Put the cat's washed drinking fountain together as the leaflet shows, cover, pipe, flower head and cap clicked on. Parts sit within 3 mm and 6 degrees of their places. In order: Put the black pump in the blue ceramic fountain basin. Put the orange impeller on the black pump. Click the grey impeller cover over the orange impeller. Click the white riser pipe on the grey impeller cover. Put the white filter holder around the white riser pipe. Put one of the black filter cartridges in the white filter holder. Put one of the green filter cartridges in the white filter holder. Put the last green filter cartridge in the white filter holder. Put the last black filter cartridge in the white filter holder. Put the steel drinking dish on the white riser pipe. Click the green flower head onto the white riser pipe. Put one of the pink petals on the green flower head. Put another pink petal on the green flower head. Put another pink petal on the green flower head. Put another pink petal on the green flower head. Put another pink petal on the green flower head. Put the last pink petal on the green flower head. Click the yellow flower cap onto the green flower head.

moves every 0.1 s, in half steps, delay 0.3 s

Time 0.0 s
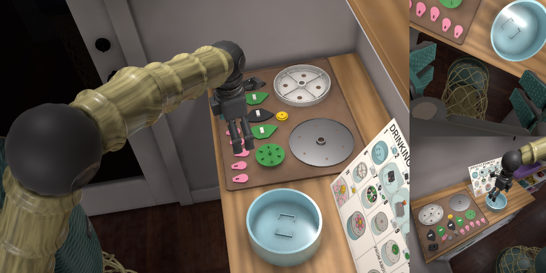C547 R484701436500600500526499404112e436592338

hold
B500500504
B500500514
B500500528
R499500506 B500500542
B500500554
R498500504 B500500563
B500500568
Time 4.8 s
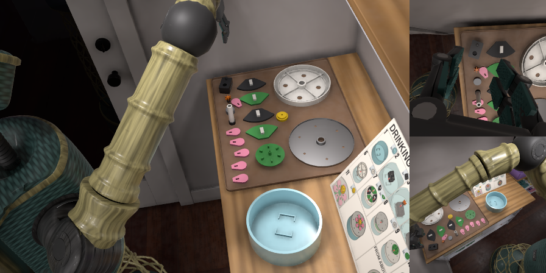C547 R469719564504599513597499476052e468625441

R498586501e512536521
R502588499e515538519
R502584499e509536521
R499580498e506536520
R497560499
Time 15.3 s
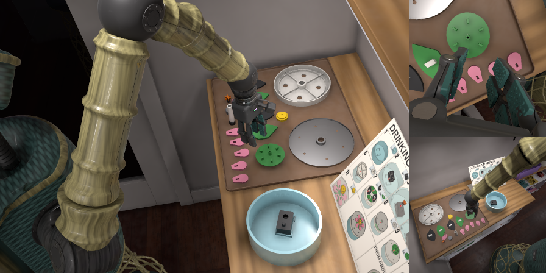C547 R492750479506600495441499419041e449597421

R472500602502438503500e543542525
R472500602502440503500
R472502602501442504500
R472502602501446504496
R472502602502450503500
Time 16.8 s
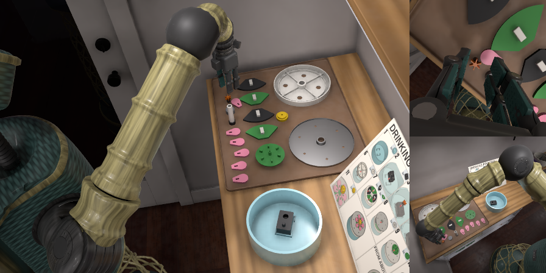C547 R474760548500600499559500419034e468634449

hold
R498510501
R498520501
R499532503
R499538503e508524512
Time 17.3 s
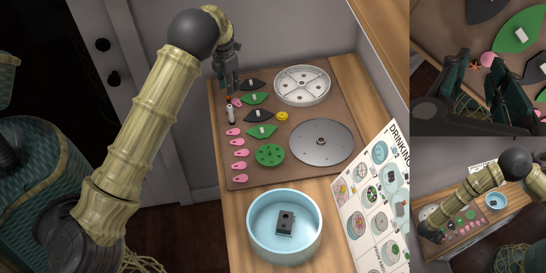C547 R474761548500600500559500419034e468634450

R498536501e507522510
R500526500e503514508
R500512500e501506504
Re501502502
hold
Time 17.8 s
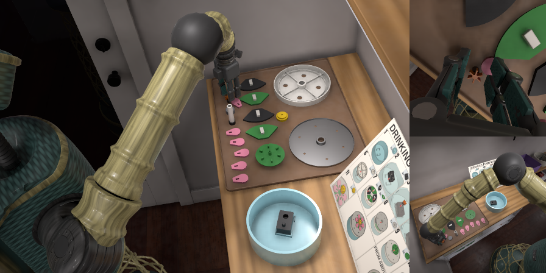C547 R474770548500600500559500419034e469639453

R499500498500500500466
hold
hold
hold
hold
hold
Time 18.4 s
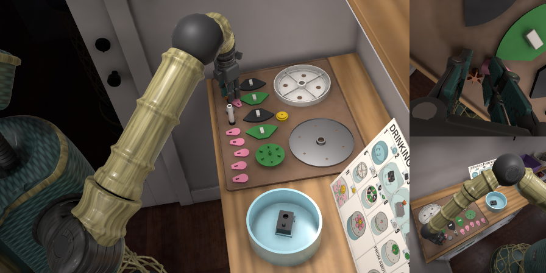C547 R474771548500600500559500419021e469640453

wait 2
R500484500
R500466500
R499438498
R500416493e495454467
R507408474500498500500e503444450
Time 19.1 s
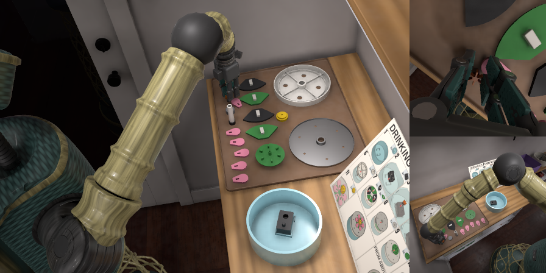C547 R474769548500600500559500419020e469639453

R516418448500496500500e511440437
R521446424500492500500e522446428
R527472406498490501500
R531492398498488501500
R530498396498486501500
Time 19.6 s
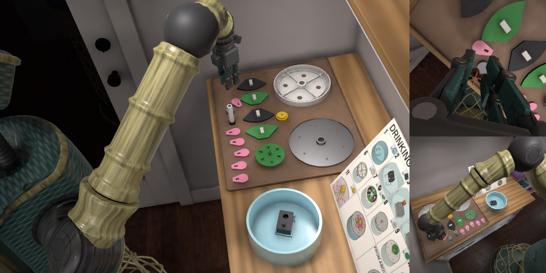C547 R477748541501600501561500420020e469626442

R530500396498484501500e535474419
R532500395500482500500e538478415
R532500395499482498500e534480413
R530500396497482499500
R528500398498482501500
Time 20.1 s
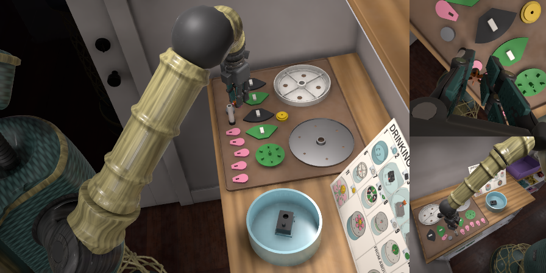C547 R484746513500600501571501429020e477615420

R528500398498482501500
R530500396498482501500e527492406
R532498395499482498500e526496401
R532500395499480498500
R530498396498480501500
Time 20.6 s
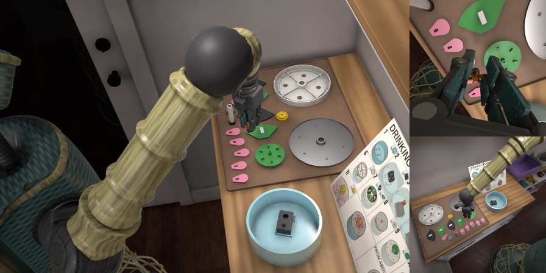C547 R493746484499600501582501442020e485611395

R528500398498482501500
R529500399497484499500e510508395
R531498398499484498500e508512392
R532498395499484498500e504514390
R532500395497486499500e499516393
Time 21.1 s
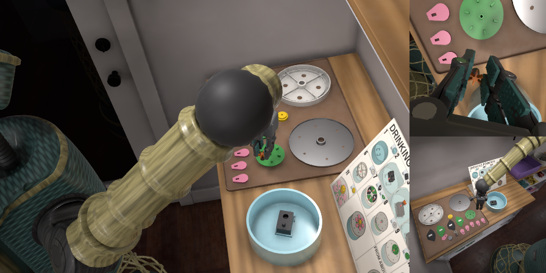C547 R501746456499600501591501458020e491610367

R529506399497488499500e495522398
R526514416498490501500
R519526435497492499500
R514542455
R508550473e517518496
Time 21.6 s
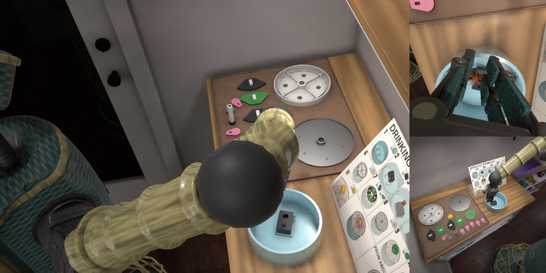C547 R509747428499600501595501470020e492616336

R506546487e519518507
R503536493e515512512
R499520498e508504509
Re502500503
R498498501
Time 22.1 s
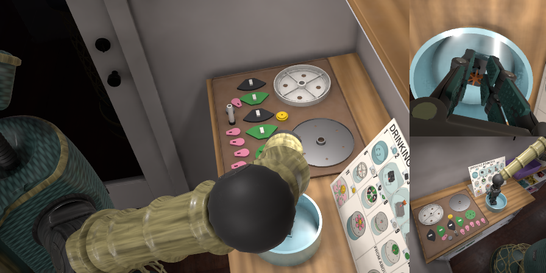C547 R511759419499600500596501473020e495621330

hold
hold
R500506500
R501514497502500499500
R502516499
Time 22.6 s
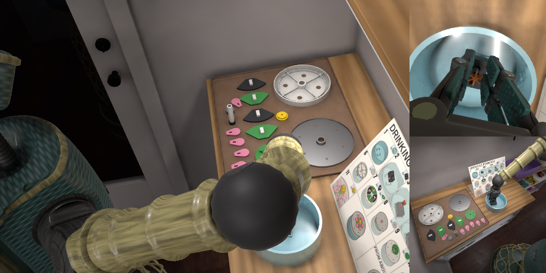C547 R511760419499600500596501473020e496622331

R500516500
R498514501
R498514501
R498512501
R498512501
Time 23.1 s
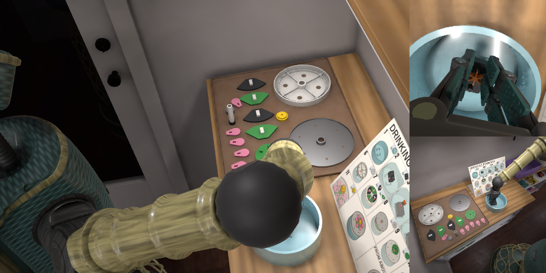C547 R512764418500600500596501473020e497623333

hold
R500502500
hold
hold
R500500500499500498510
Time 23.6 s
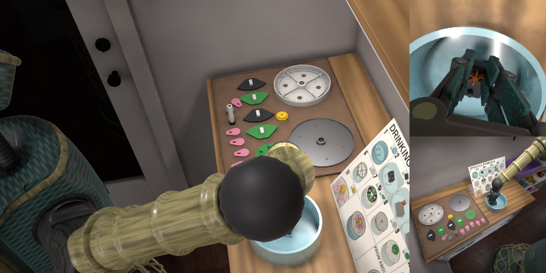C547 R512767419500600500596500473020e498623335

hold
hold
hold
R498492501
R498478501
R498454504e484490472
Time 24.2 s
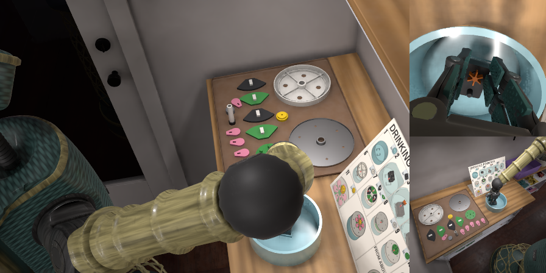C547 R512767419500600500596500473030e498623336

R497428507
R491420523
R481426551500502500500
R472448578498504501503e491474552
R468474593498506501500e503480582
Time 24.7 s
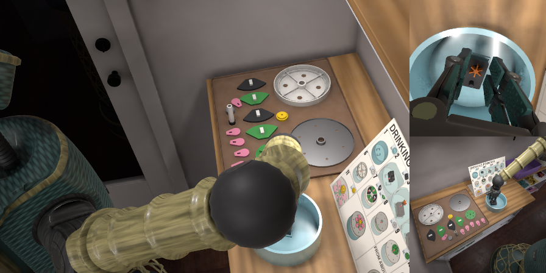C547 R511758419500600500596500473030e494620331

R467492599501508502500e506482599
R465500600501508502500e503484606
R463500601500508500500e500490605
R463500601500508500500
R466502601503510501503
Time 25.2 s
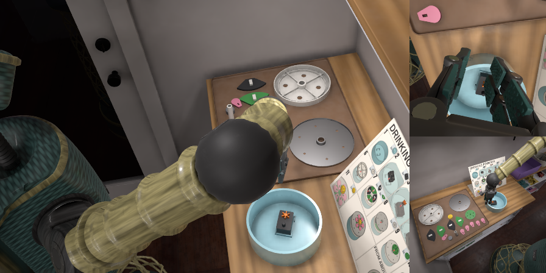C547 R505746439500600500595500469033e491612347

R466502601503510501500e491498599
R465500602503510501500e491504595
R466500601502510499500e487506593
R466502601502510499500
R465502602501510502500
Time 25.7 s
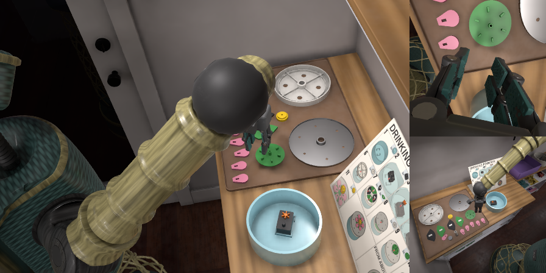C547 R495746467500600499592500461036e489610376

R465500602501510502500
R466500601502510499503e477514585
R465500600502510499500e479518581
R465500600503508501500
R467504599503508501500
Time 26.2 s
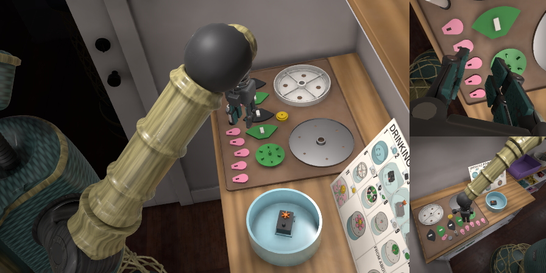C547 R486746494500600499588500452036e484612402

R467510596500508500500
R471522584500506500500e479534574
R478536565e489538560
R489552541e496538548
R493570522e500540543
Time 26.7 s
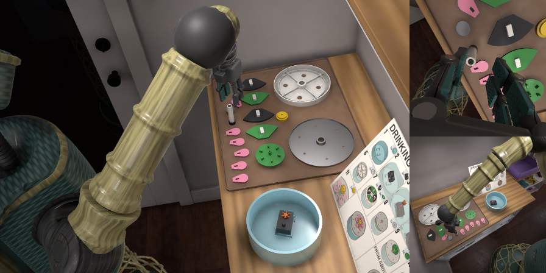C547 R476747521500600499583500445039e477618424

R495568511e503536534
R498552504502502499500e503526522
R502530499
hold
R500500500
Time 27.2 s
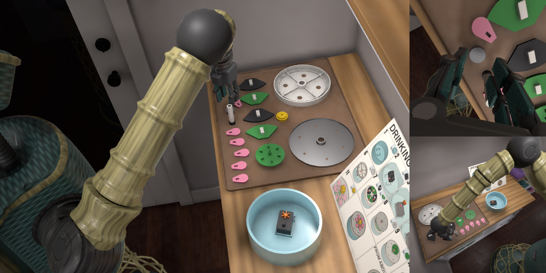C547 R473761532500600499583500444039e475629438

hold
hold
R500510500
R499522503
R499532503500498500500
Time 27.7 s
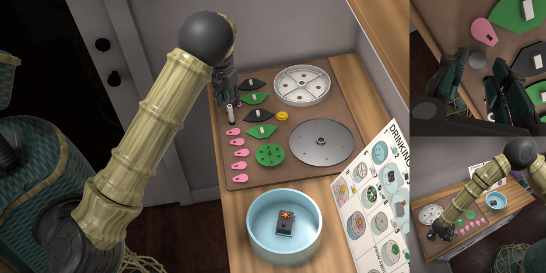C547 R473765532500600500582500443039e475631440

R499538503
R500534500
R500526500
R500514500
hold
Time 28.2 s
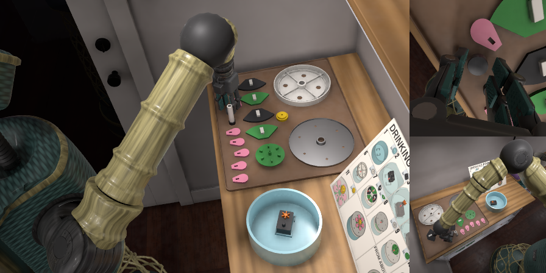C547 R473772533500600500583500444039e476634443

hold
R499498498500500500461
hold
hold
hold
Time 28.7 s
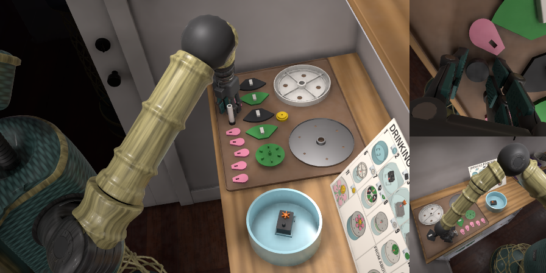C547 R473775533500600500583500444039e476636444

hold
hold
R498484501
R498466501
R500436500e501470473
R501414494e502458460
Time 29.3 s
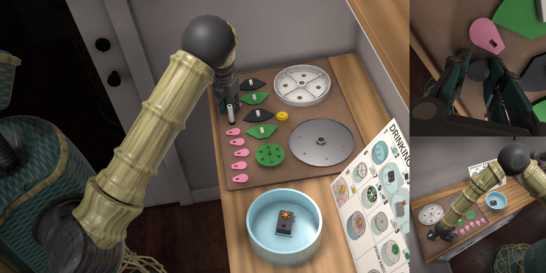C547 R473775532500600500583500444030e476636444

R507404478e501446447
R513412458e505444435
R521438431e514450424
R529466409498498501500e523458418
R534488399498496501500e526466416
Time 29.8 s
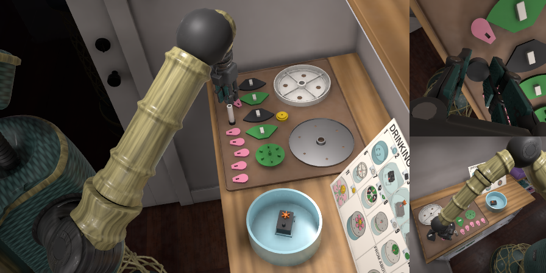C547 R473757531500600500583500444030e475626435

R534496396500496500500e525472419
R533500397500496500500e524476417
R533500394497496499500e521480416
R534500396497496499500e520482417
R534500396497496499500e518484414
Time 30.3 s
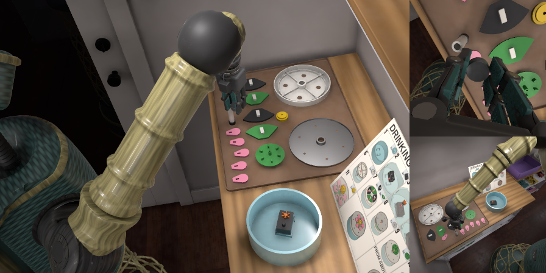C547 R481748507500600501584500446030e481615413

R533500394498494501500e517486412
R534500396500494500500e514488409
R533500397499496498500e513492407
R533500397497496499500
R534498396497496499500
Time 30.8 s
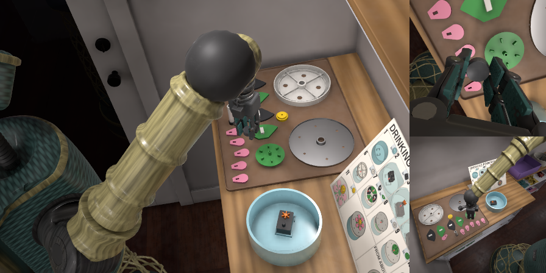C547 R490748478500600501586500450030e486610389

R534500396499496498500e504500401
R534500396499496498500
R536500395497496499500
R534500396497496499500e497510397
R532502400497496499500e495516398
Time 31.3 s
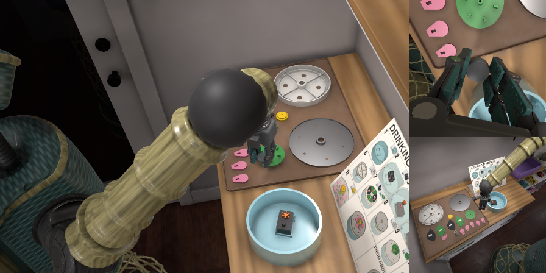C547 R499748450500600501588500453030e489609362

R529514414e494516422
R523528430499498498500e499516448
R517542453e510516479
R512550471
R506548484
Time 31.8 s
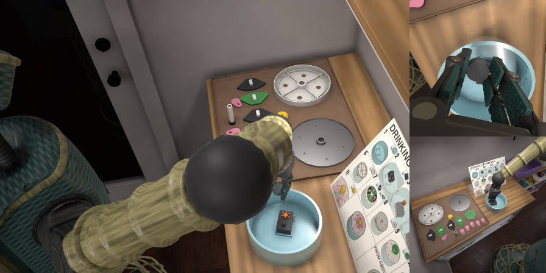C547 R508750423500600501590500456030e488613335

R504536495
R500518500
R498504501
hold
hold
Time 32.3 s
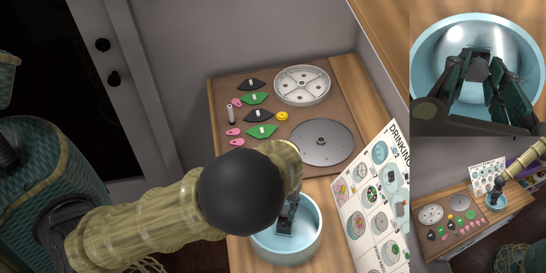C547 R511761415500600500590500457030e492616334

R500500500
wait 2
R498504501
R498508501
R500508500
R500508500501500502500
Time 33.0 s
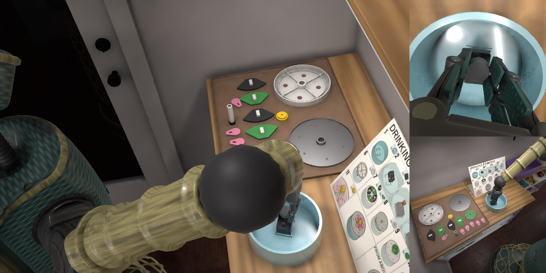C547 R511762415501600500590499457030e492616335

R500508500
R501508502500500500500e506508501
R499504503
hold
hold
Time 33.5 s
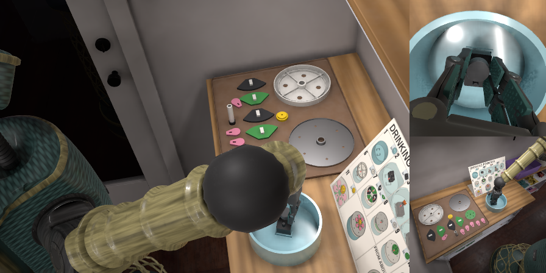C547 R511765415500600501590500457030e493617336

hold
R500506500
R500514500
R500518500
R500518500
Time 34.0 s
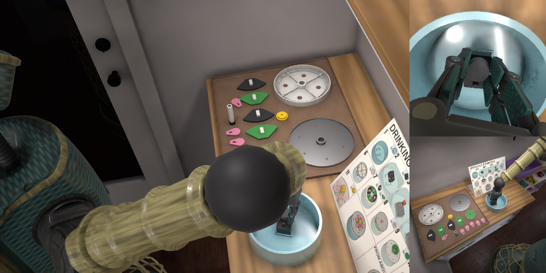C547 R511765415500600500590500457030e494618336

R500524500
R500530500
R500532500
hold
hold
